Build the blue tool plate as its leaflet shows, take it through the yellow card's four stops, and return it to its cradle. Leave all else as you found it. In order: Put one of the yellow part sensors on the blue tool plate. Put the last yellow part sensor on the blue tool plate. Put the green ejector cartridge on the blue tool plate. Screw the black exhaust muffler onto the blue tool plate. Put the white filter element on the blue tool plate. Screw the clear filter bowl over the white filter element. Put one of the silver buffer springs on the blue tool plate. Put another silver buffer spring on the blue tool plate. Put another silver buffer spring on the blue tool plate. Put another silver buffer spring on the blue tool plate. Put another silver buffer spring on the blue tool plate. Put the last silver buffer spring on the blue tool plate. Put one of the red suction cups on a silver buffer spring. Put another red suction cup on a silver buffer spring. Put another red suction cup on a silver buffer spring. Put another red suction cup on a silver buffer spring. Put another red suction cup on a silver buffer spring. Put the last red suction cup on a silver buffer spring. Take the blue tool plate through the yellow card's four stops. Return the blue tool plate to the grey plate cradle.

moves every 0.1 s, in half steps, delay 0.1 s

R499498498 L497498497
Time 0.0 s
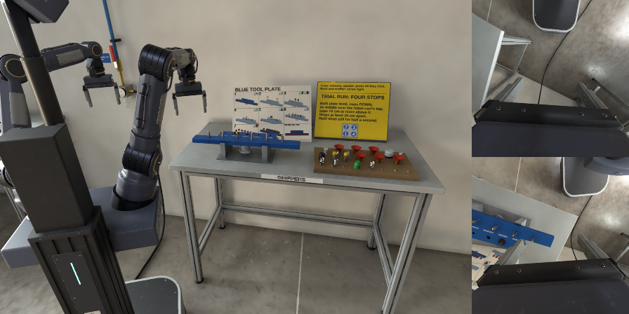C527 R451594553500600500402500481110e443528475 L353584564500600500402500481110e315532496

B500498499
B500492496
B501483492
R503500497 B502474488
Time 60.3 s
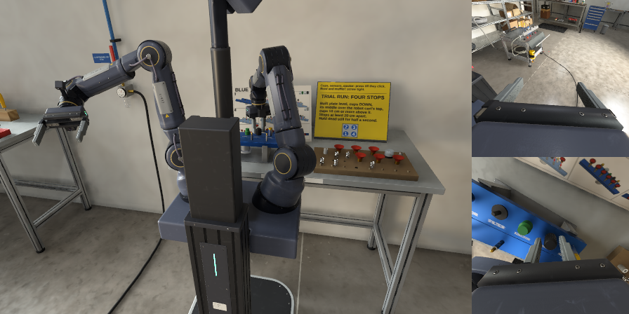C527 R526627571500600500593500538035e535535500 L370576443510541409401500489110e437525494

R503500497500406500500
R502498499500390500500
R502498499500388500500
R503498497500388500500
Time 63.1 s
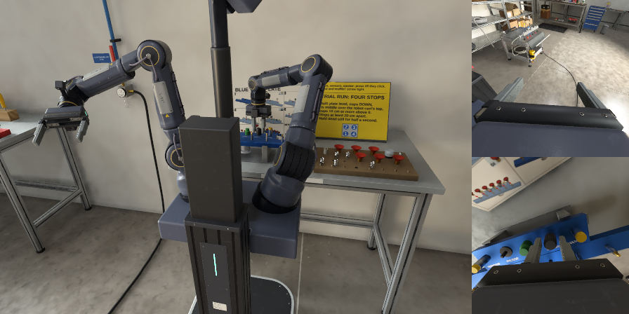C527 R526627571500600500592500462035e573547512 L370576443510541409401500489110e437525494

R500498497500388500500
R502500499500388500500e528530516
R500498497500394500500
R502500496500434500500
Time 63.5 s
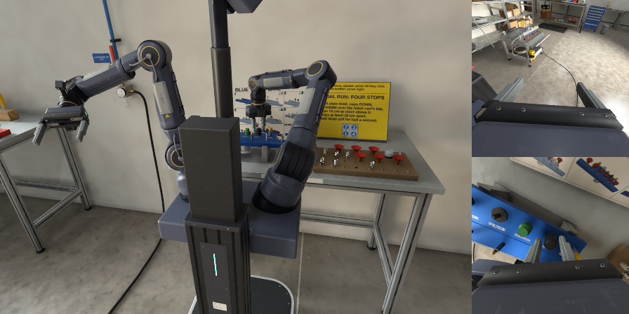C527 R526627571500600500592500540035e578553515 L370576443510541409401500489110e437525494

hold
R500498497500496500500
R502498499501500502464
hold
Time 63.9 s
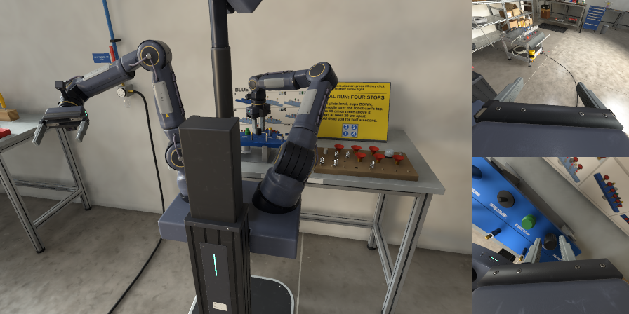C527 R526627571500600500582500558035e580554516 L370576443510541409401500489110e437525494

hold
hold
R500498497
hold
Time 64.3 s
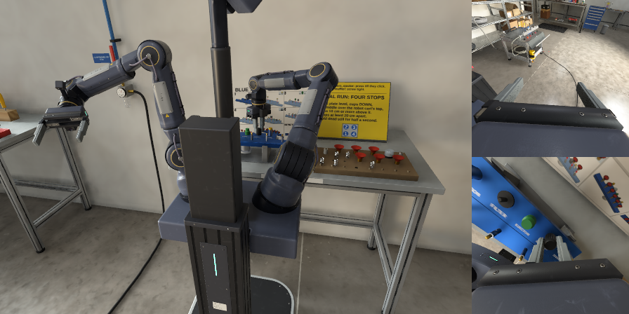C527 R526627571500600500582500558024e580554516 L370576443510541409401500489110e437525494

hold
hold
R500498497500516500500
R500500497500536500500
R500500497500566500500
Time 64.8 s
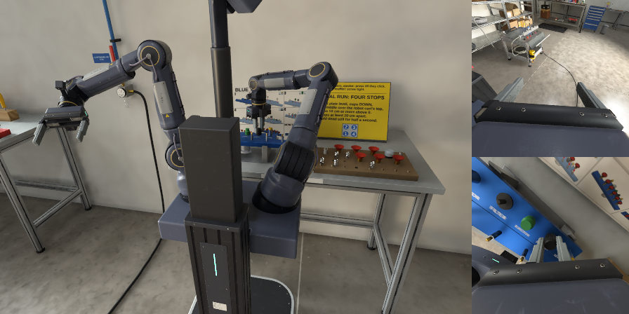C527 R526627571500600500586500551023e580554516 L370576443510541409401500489110e437525494

R500500497500594500500
R500500497500610500500
R500500497500612500500
R500500497500612500500
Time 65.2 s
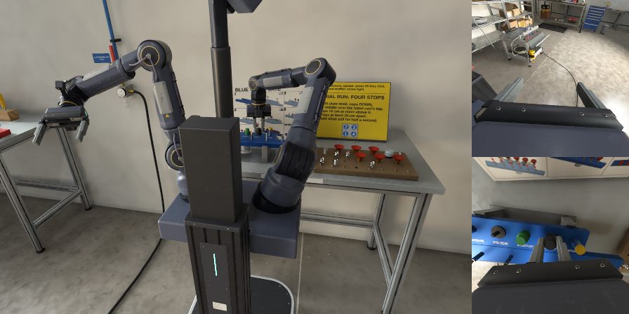C527 R526627571500600500599500487023e577550514 L370576443510541409401500489110e437525494

R500500497500614500500
R502500499500612500500
R502500499500612500500
R502500499500610500500e484488493
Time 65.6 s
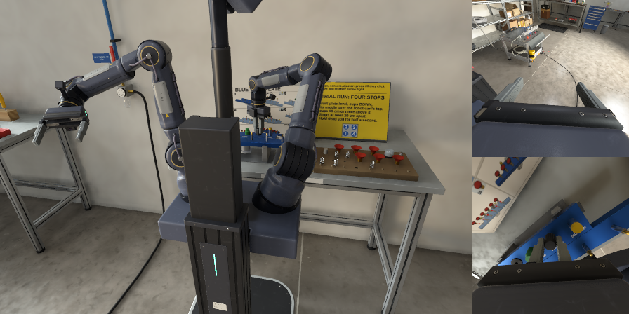C527 R526627571500600500559500419023e572546511 L370576443510541409401500489110e437525494

R500500497500612500500
R500500497500614500500
R500500497500612500500
R500500497500614500500
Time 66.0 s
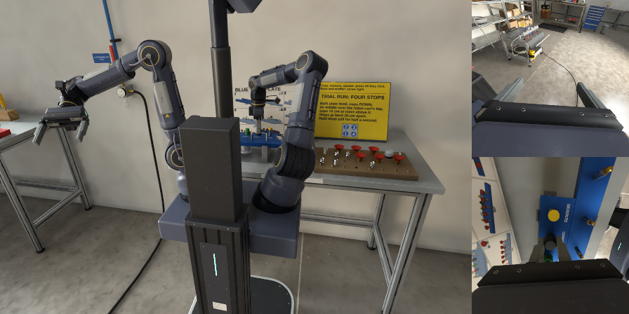C527 R526627571500600500482500402023e568543510 L370576443510541409401500489110e437525494

R500500497500610500500
R500498497500610500500
R500498497500612500500
R500498497500614500500
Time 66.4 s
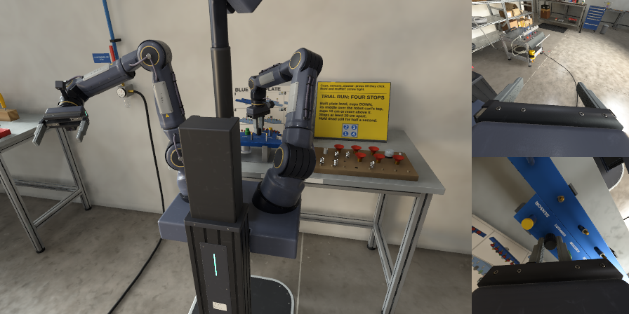C527 R526627571500600500417500444023e562540508 L370576443510541409401500489110e437525494

R500498497500612500500
R500498497500612500500
R500498497500612500500
R500498497500612500500
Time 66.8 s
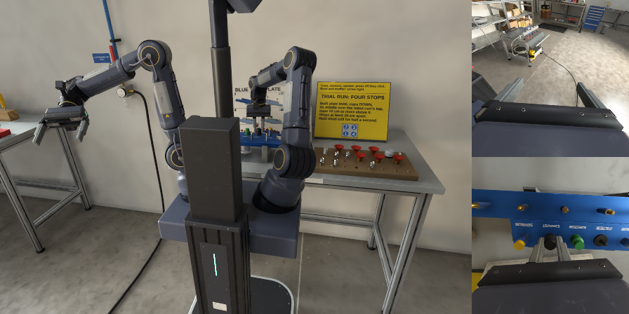C527 R526627571500600500402500520023e557538506 L370576443510541409401500489110e437525494

R500498497500614500500
R500498497500612500500
R500498497500610500500
R500498497500612500500
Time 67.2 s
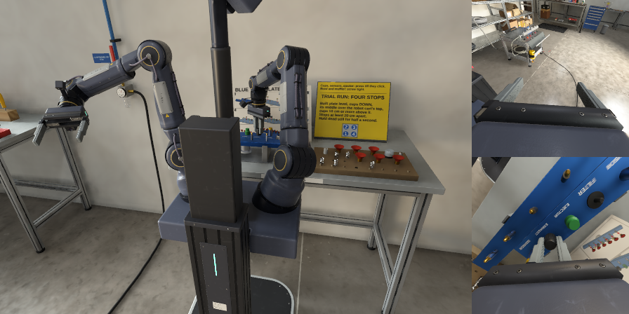C527 R526627571500600500447500585023e551536504 L370576443510541409401500489110e437525494

R500498497500614500500
R500498497500612500500
R500498497500612500500
R500498497500610500500
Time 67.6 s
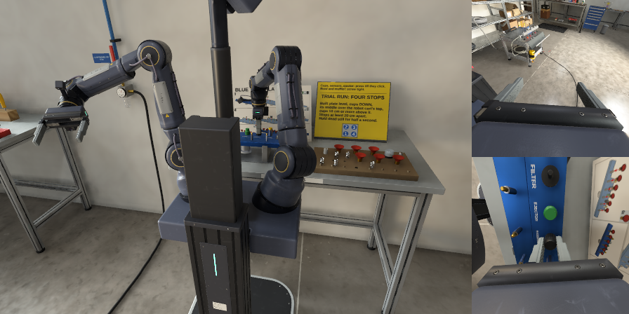C527 R526627571500600500526500597023e544535502 L370576443510541409401500489110e437525494

R500498497500610500500
R500498497500610500500
R500498497500606500500e454504494
R500498497500566500500
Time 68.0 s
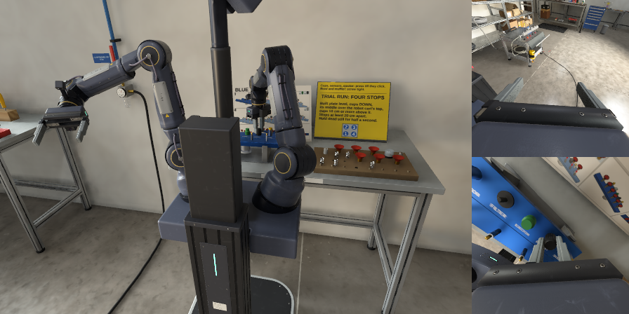C527 R526627571500600500587500549023e536535500 L370576443510541409401500489110e437525494

R500498497500526500500
hold
hold
R500498497500498500512
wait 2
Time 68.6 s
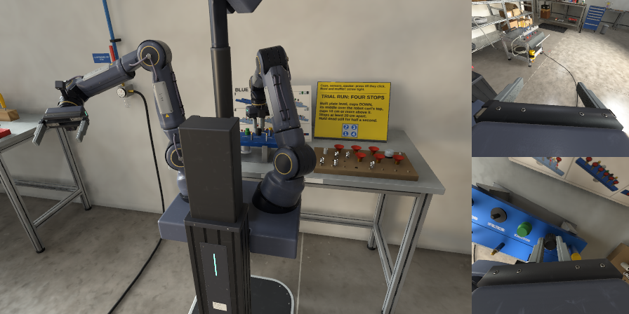C527 R526627571500600500595500530023e532535500 L370576443510541409401500489110e437525494

hold
hold
hold
R503498497500498500500
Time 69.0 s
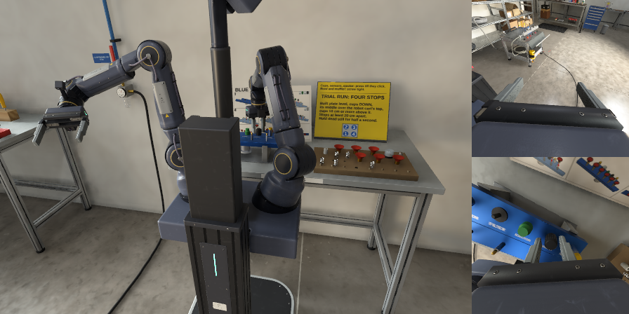C527 R525627571500600500595500531035e532535500 L370576443510541409401500489110e437525494

R503498497500484500500
R502500499500466500500
R502500499500436500500
R503500497500410500500
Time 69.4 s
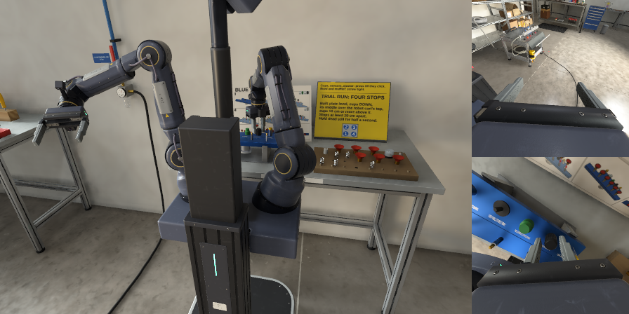C527 R525627571500600500588500547035e533535500 L370576443510541409401500489110e437525494

R503498497500396500500
R502498499500390500500
R502498499500390500500
R502500499500392500500
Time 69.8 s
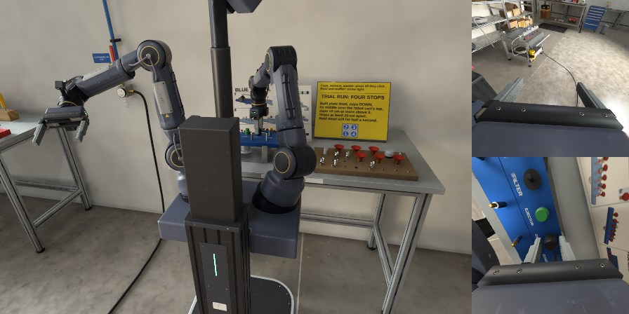C527 R526627571501600500532500595035e540535501 L370576443510541409401500489110e437525494

R502498496500394500500
R502498496498394501500
R500498497498394501500
R502500499500392500500
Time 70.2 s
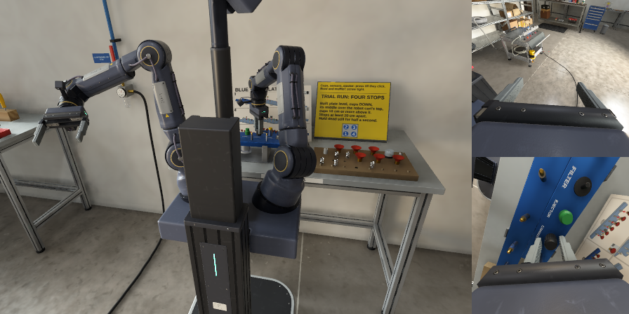C527 R526627571500600500457500590035e547535503 L370576443510541409401500489110e437525494

R502500499500390500500
R502498499500392500500
R502498499500392500500
R502498496500390500500
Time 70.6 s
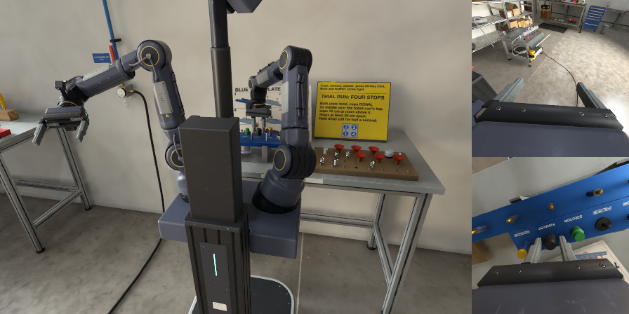C527 R526627571500600500406500534035e553537505 L370576443510541409401500489110e437525494

R502500496500392500500
R502498499500392500500
R502498499500392500500
R500498497500392500500
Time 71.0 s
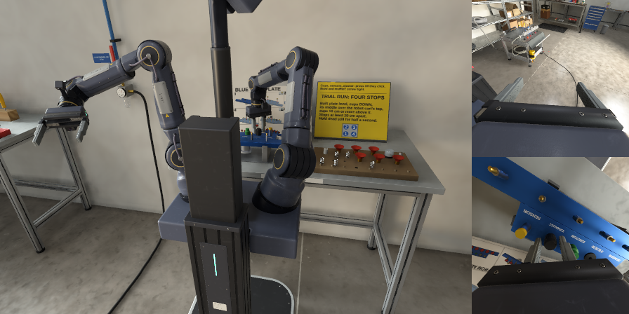C527 R526627571500600500409500459035e559538506 L370576443510541409401500489110e437525494

R500500497500390500500
R500500497500394500500
R502500499500392500500
R502498499500392500500
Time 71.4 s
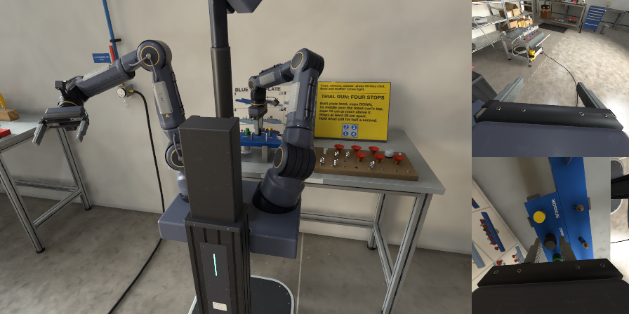C527 R525627571500600500464500407035e564541508 L370576443510541409401500489110e437525494

R502498499500392500500
R500500497500392500500
R502500496500392500500
R502498496500392500500
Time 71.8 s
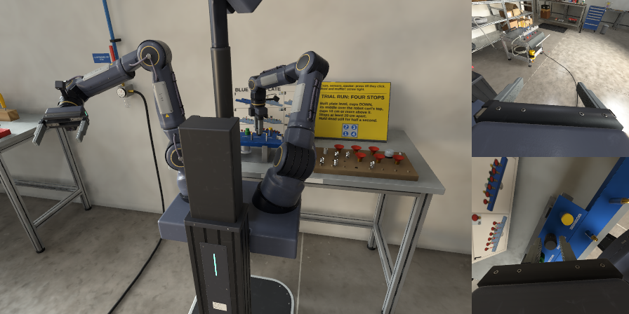C527 R526627571500600500541500409035e569544510 L370576443510541409401500489110e437525494

R500498497500392500500
R500500497500394500500
R502500499500392500500
R502498499500398500500
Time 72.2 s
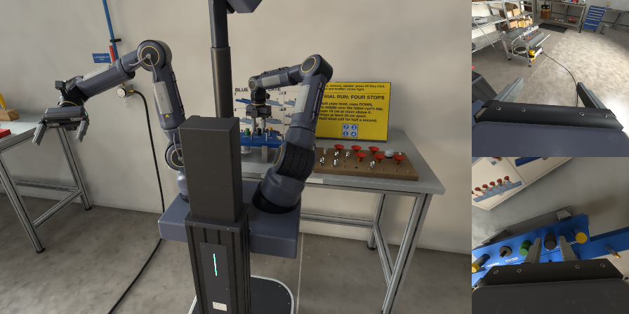C527 R526627571500600500593500464035e573547512 L370576443510541409401500489110e437525494

R502498499500436500500
R500498497500476500500
R500498497
R500498497500500500464
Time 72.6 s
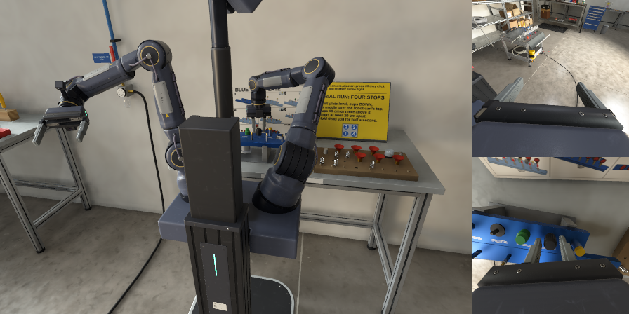C527 R526627571500600500600500502035e576549514 L370576443510541409401500489110e437525494

hold
hold
hold
hold
hold
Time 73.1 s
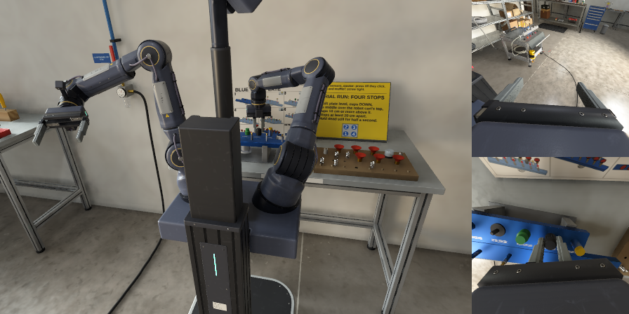C527 R526627571500600500600500502024e576549514 L370576443510541409401500489110e437525494

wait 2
R500500497501516502500
R500500497501536502500
R500500497500566500500
R500500497500592500500
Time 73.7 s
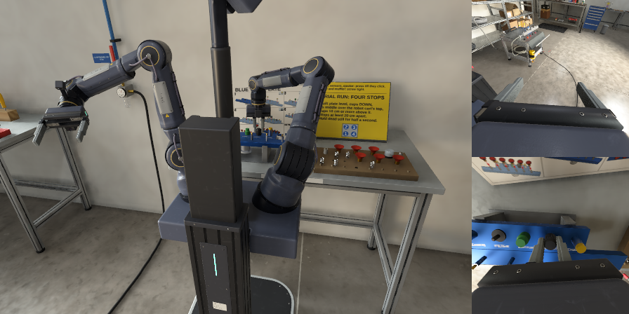C527 R526627571500600500599500485024e575549513 L370576443510541409401500489110e437525494

R500500497500606500500
R500500497500610500500
R500500497500608500500
R500500497500608500500
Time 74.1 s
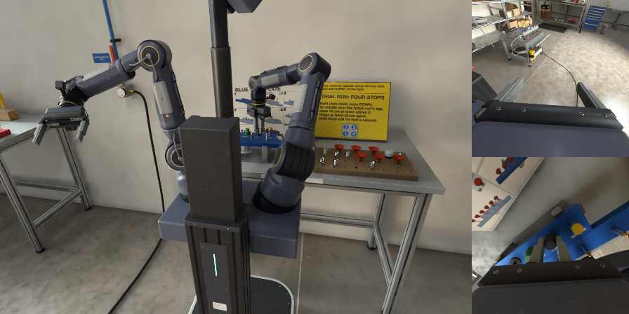C527 R526627571500600500562500421024e571545511 L370576443510541409401500489110e437525494

R500500497500608500500
R500500497500608500500
R500500497500608500500
R500500497500610500500
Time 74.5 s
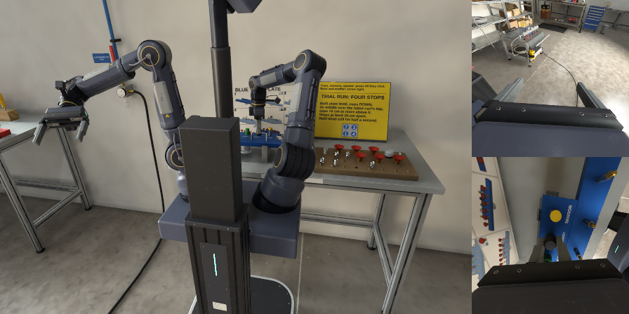C527 R526627571500600500488500401024e566542509 L370576443510541409401500489110e437525494

R500500497500608500500
R500500497500606500500
R500500497500606500500e481492495
R500500497500610500500
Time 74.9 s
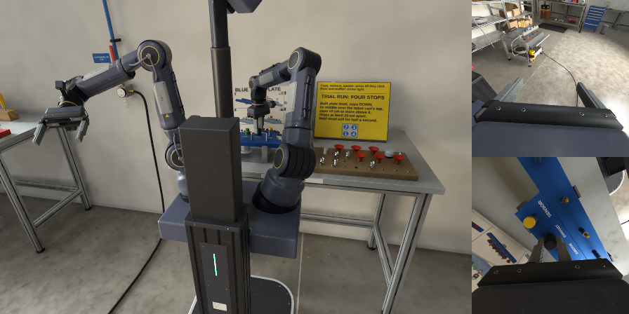C527 R526627571500600500422500437024e561539507 L370576443510541409401500489110e437525494

R500500497500608500500
R500500497500608500500
R500500497500608500500
R500500497500610500500
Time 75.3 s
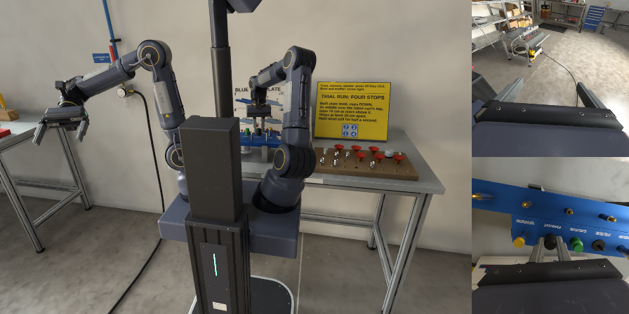C527 R526627571500600500400500510024e556537505 L370576443510541409401500489110e437525494

R500500497500610500500
R500500497500608500500
R500500497500610500500
R500500497500606500500
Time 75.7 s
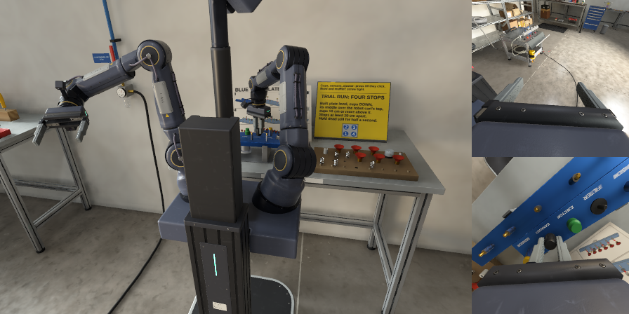C527 R526627571500600500437500578024e550536503 L370576443510541409401500489110e437525494

R500500497500608500500
R500500497500608500500
R500500497500608500500
R500500497500610500500
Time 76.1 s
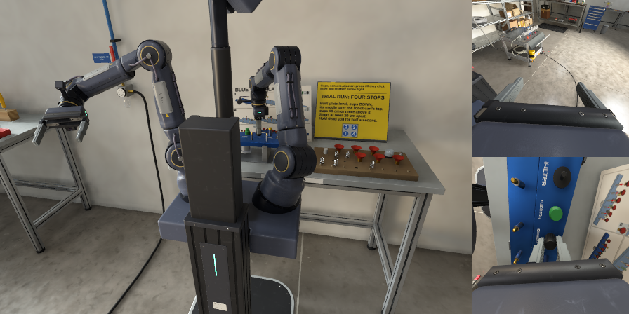C527 R526627571500600500509500600024e544535502 L370576443510541409401500489110e437525494

R500500497500606500500
R500500497500608500500
R500500497500608500500
R500500497500602500500
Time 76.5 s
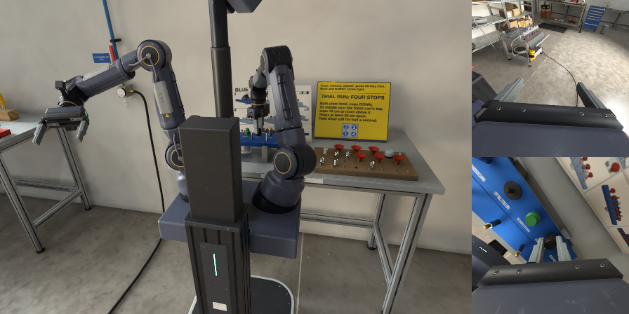C527 R526627571501600500577500564024e536535501 L370576443510541409401500489110e437525494

R500500497501564502500
R503498497501528502500
R502498496500508500500
hold
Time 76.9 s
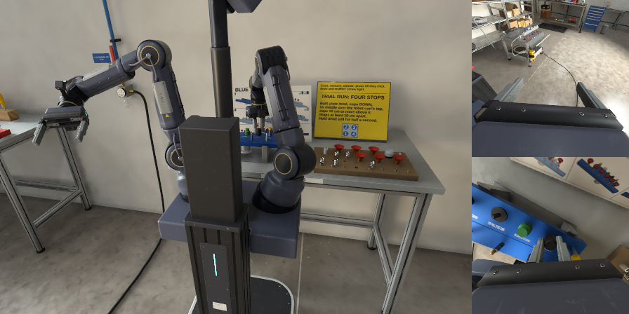C527 R526627571500600500595500532024e531535500 L370576443510541409401500489110e437525494

hold
R502498496500502500510
hold
hold
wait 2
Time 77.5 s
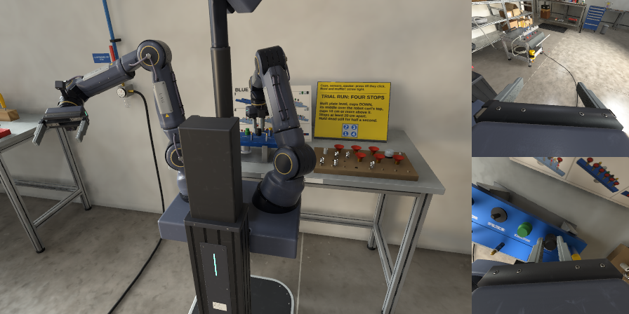C527 R526627571500600500595500531033e531535500 L370576443510541409401500489110e437525494

hold
hold
R502488499e491500495
R502476499e487500490
R502462499e486496486
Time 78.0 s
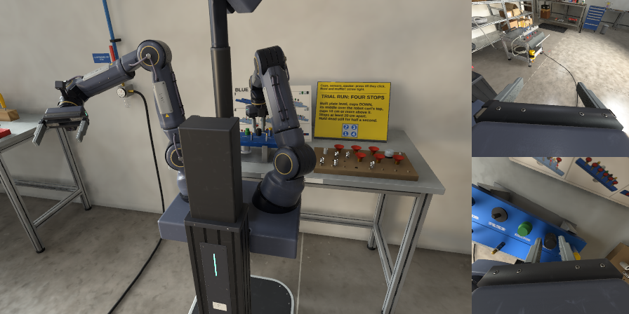C527 R526626571500600500595500531034e531535499 L370576443510541409401500489110e437525494

R505456496500498500496e496494485
R521462494500484500500e514488486
R541476487500470500500
R560488482500462500500
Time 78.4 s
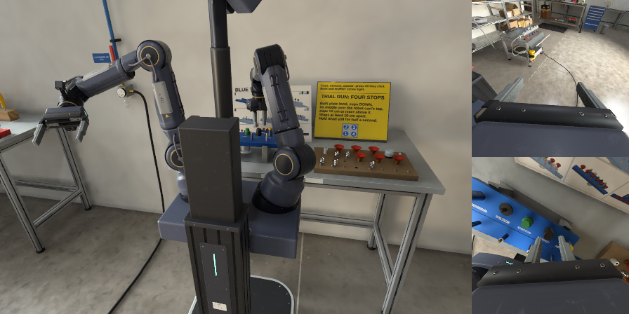C527 R528618570500600500593500538034e530534496 L370576443510541409401500489110e437525494

R572496478500460500500
R578498478500462500500
R578498478500462500500
R573498479500462500500
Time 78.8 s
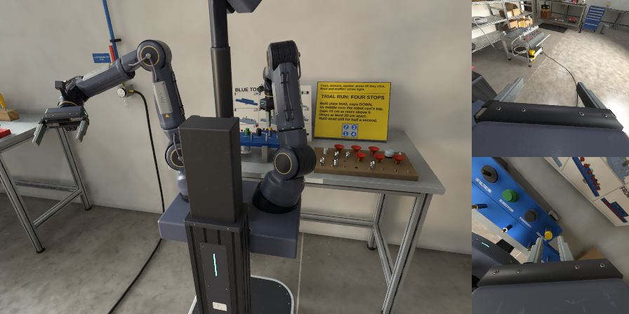C527 R542617566500600500579500561030e540531493 L370576443510541409401500489110e437525494

R578500478500460500500
R578500478500460500500
R575500478500462500500
R575502478500462500500
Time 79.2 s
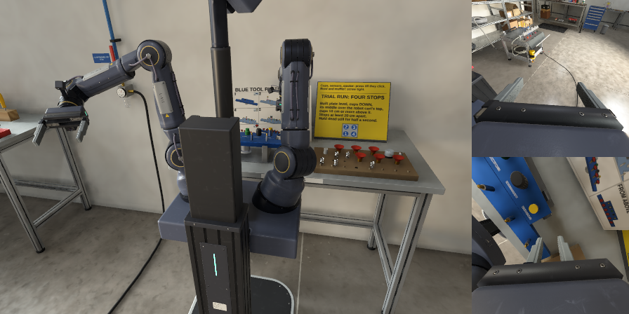C527 R558617562500600500558500581030e550529490 L370576443510541409401500489110e437525494

R575506478499462498500
R573514479499462498500
R573522479500462500500
R570526479500462500500
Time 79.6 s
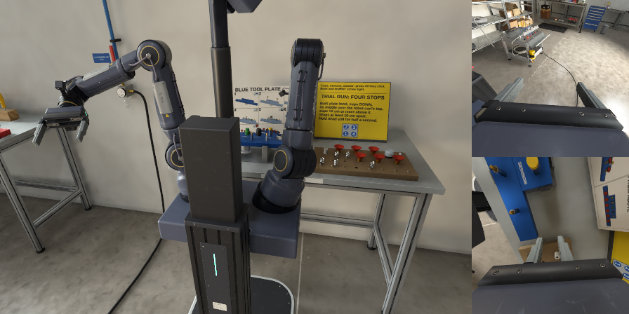C527 R573619558500600500534500594030e558529488 L370576443510541409401500489110e437525494

R570526479500460500500
R570526479500460500500
R572526480500462500500
R570526482502462499500
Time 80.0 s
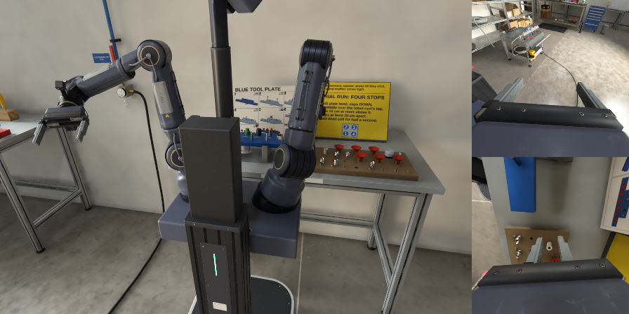C527 R588625554500600500506500600030e565530488 L370576443510541409401500489110e437525494

R567526481502462499500
R556526483500460500500
R538526487500464500500
R518526493500478500500
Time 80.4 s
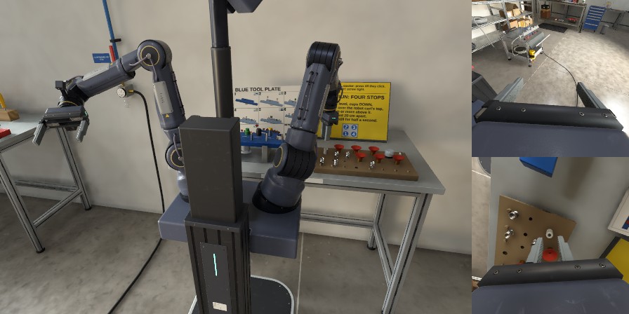C527 R601631551500600500478500598030e572533489 L370576443510541409401500489110e437525494

R505524496
R500516497500498500500
R500508500
hold
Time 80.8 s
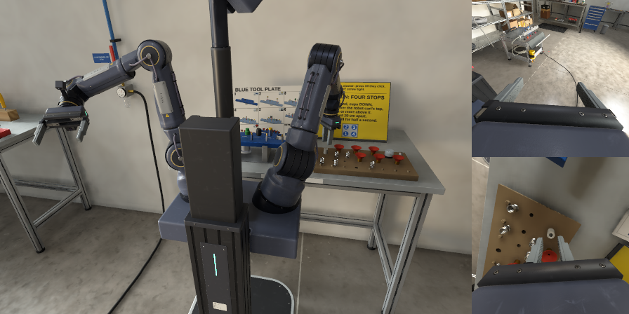C527 R602635550500600500472500596030e573534491 L370576443510541409401500489110e437525494

hold
R500498497
hold
R500502497
R499510498
R500522500
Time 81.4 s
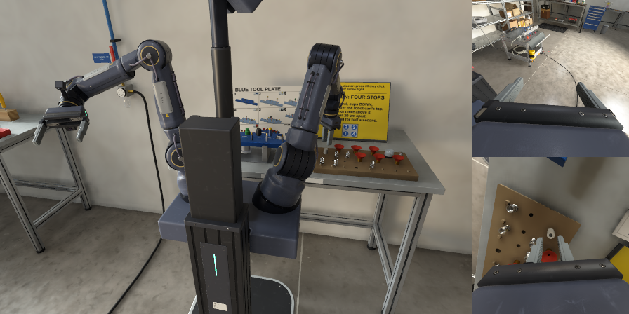C527 R602636550500600500472500596030e573534491 L370576443510541409401500489110e437525494

R500536500
R499544498
R499538498
R499522498
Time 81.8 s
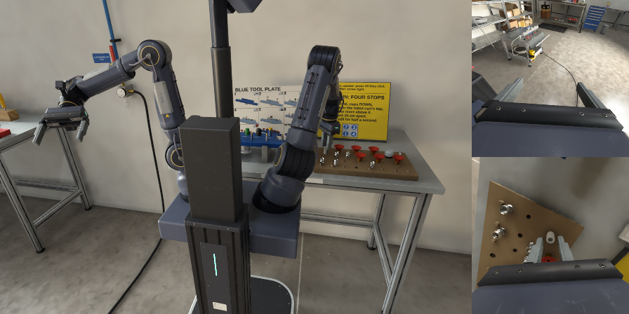C527 R602643550500600500472500596030e574536495 L370576443510541409401500489110e437525494

R500510497
hold
hold
R500498497500500500483
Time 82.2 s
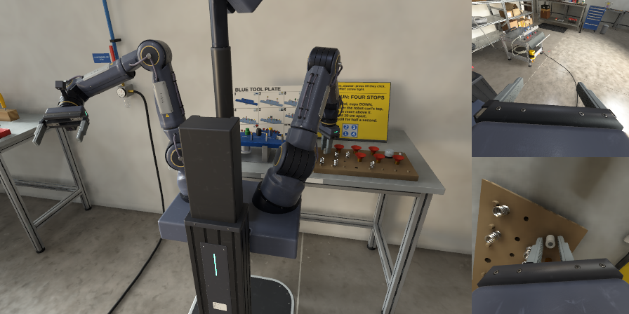C527 R602646550500600500472500596030e574537497 L370576443510541409401500489110e437525494

hold
hold
R500498500
hold
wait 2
